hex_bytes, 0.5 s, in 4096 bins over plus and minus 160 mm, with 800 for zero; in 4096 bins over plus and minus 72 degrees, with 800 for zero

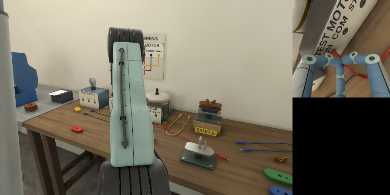R -51 439 928, 28 76 59, -32 65 -69, 2, tips 0 -8 129, 9 3 133, -9 3 133. Base. Camera 489, 0 34 94, 100 -1 0

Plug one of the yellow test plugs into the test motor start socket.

84B7894E5800800800D0380079682089A85783076A85D82C8047FE7FF
